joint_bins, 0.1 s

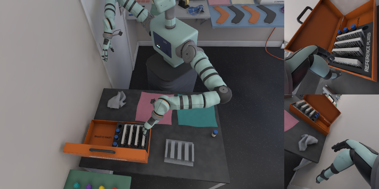R joints -34 135 54 123 113 -46 48, 430 -177 274, 0 0 -100, 86 50 0, 81, tips 13 -10 103, 18 89 104, 3 90 105. L joints 40 86 -37 113 74 -69 75, 511 384 133, 4 0 -100, -99 -15 -4, 36, tips 12 -15 104, 18 -63 106, 3 -64 105. Torso joints 244. Base. Camera 709 720 1010, -29 -52 -80, -82 57 -8

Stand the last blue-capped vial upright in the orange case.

128 128 128 128 128 128 128 255 128 128 128 128 128 128 128 128 128 113 147 132 135 125 144 134 114 128 128 128 128 128 128 128 128 128 128 128 128 128
